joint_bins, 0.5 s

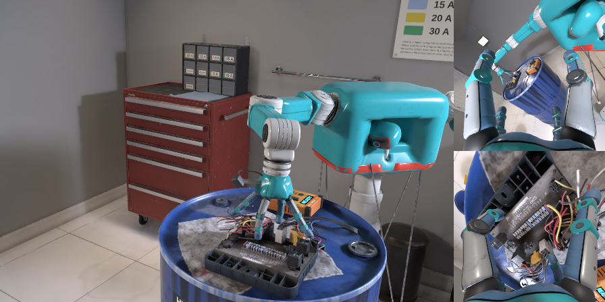R joints 73 75 -65 53 -90 87 37, 533 -612 957, 8 -9 -99, -72 68 -12, 102, tips 0 -58 123, 93 0 111, 0 58 123, -93 0 111. L joints 47 32 -11 97 -53 85 -137, 404 95 1100, -38 -92 -10, -92 38 4, 126, tips 0 73 123, 73 0 123, 0 -73 123, -73 0 123. Torso joints 397. Camera 1312 -923 1397, -92 24 -30, 24 97 4

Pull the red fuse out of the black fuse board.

131 111 126 93 130 134 109 148 128 137 128 128 128 128 128 119 127 128 128 128 128 128 128 128 128 128 128 255 128 128 128 128 128 128 128 128 128 128 128 128 128
